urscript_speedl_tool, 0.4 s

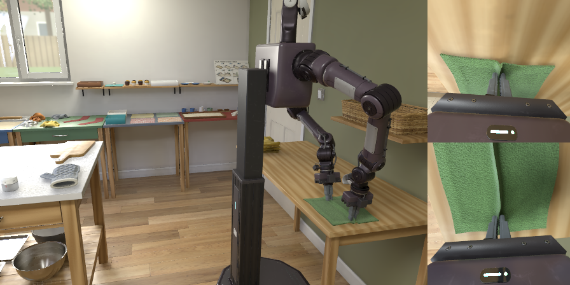R 584 659 1196, -3 99 15, 98 0 20, 4. L 549 658 1375, 7 95 -31, 98 0 21, 5. Base. Camera 676, 0 27 96, 100 0 0

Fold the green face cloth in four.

speedl(in_tool([0.003, 0.000, -0.012, 0.00, -0.01, 0.00]), a=5) # right
rq_move(255) # right
speedl(in_tool([-0.006, -0.001, -0.013, 0.00, 0.00, 0.00]), a=5) # left
rq_move(245) # left
set_base([0.000, 0.000, 0.000])
